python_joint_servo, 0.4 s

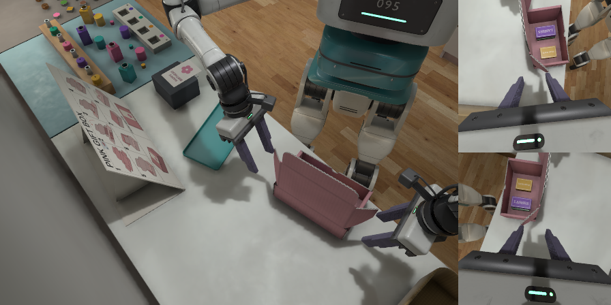R joints 79 52 -75 103 -85 80 -26, 477 -175 156, 6 34 -94, 96 -26 -4, 59. L joints 87 27 -84 62 -75 88 -70, 560 123 157, -12 -32 -94, -96 26 4, 59. Torso joints 353. Base. Camera 932 -30 910, -49 -25 -84, -39 92 -5
right.servo_j([1.380, 0.915, -1.317, 1.790, -1.477, 1.392, -0.448])
right.gripper.move(0.059)
left.servo_j([1.521, 0.467, -1.465, 1.087, -1.308, 1.537, -1.213])
left.gripper.move(0.059)
torso.move(0.353)
base.move(0.000, 0.000, 0.000)

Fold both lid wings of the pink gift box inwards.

right.servo_j([1.379, 0.858, -1.328, 1.817, -1.508, 1.377, -0.367])
left.servo_j([1.516, 0.483, -1.478, 1.208, -1.308, 1.496, -1.116])
torso.move(0.357)
